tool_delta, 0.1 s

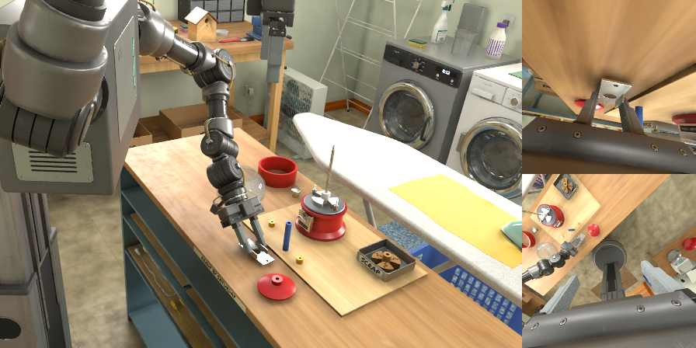R 35 249 824, 0 100 0, 7 0 -100, 110. L 52 805 1059, 45 71 -55, 78 0 63, 37. Base. Camera 828, 4 49 87, 100 -8 0

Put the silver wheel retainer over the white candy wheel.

L478505479500500500495 B500500500
